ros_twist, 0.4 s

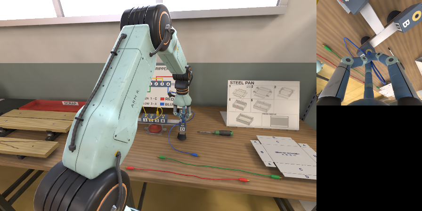R 534 -184 142, 2 -6 -100, 35 -94 7, 1, tips 0 -2 141, 8 5 145, -12 4 145. Base. Camera -146 -159 578, 87 14 -47, 14 -99 -3

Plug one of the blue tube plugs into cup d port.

twist: {linear: {x: -0.001, y: 0.000, z: 0.025}, angular: {x: 0.00, y: 0.00, z: 0.00}}
gripper: {position: 0.014}
thumb: {thumb_x: 0.000, thumb_y: -0.045, thumb_z: 0.033}
index: {index_x: 0.047, index_y: 0.026, index_z: 0.054}
middle: {middle_x: -0.044, middle_y: 0.026, middle_z: 0.050}
cmd_vel: {linear: {x: 0.000, y: 0.000}, angular: {z: 0.000}}
